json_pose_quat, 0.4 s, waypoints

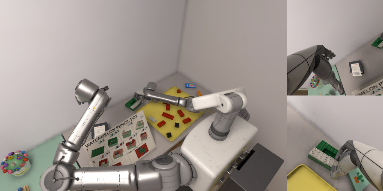R 799 -171 837, 1 6 -100, 98 20 2, 13, tips 16 31 123, 18 71 124, 7 49 68, -11 46 60. L 606 297 1238, 0 0 -100, -100 0 0, 104, tips 9 10 133, 25 -112 135, 6 -113 135, -11 -113 131. Base. Camera -77 470 1913, 57 -46 -68, -63 -78 -1
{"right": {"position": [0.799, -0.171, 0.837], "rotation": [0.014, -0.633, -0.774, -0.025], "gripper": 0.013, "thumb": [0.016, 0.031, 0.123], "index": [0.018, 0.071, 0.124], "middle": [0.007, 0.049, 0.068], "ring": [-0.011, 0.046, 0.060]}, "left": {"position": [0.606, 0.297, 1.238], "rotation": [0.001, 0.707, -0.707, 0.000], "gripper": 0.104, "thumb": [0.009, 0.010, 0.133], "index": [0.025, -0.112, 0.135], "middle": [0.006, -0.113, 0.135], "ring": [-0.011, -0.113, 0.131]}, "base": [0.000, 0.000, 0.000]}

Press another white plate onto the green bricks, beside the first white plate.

{"right": {"rotation": [0.014, -0.633, -0.774, -0.024], "gripper": 0.015, "thumb": [0.016, 0.029, 0.123], "index": [0.018, 0.072, 0.124], "middle": [0.007, 0.048, 0.069], "ring": [-0.011, 0.045, 0.061]}, "left": {"rotation": [0.001, 0.707, -0.707, -0.001]}}
